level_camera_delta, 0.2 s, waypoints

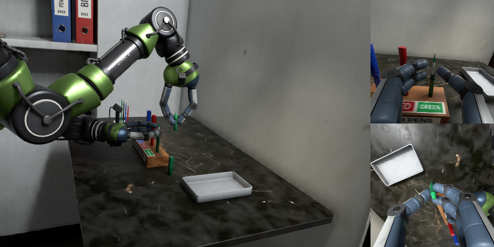R -3 215 757, -3 100 -3, -99 -3 -11, 0, tips 0 -9 146, 12 10 147, -12 5 145. L -69 295 876, 92 0 38, 38 0 -92, 16, tips 0 17 145, 12 -16 146, -12 -16 146. Base. Camera 1161, 3 29 96, 100 -9 0

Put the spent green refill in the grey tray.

R558488358496498503500t500503498i500495498m500500500 L507495501500498500501t500500500i500500500m500500500 B500499500
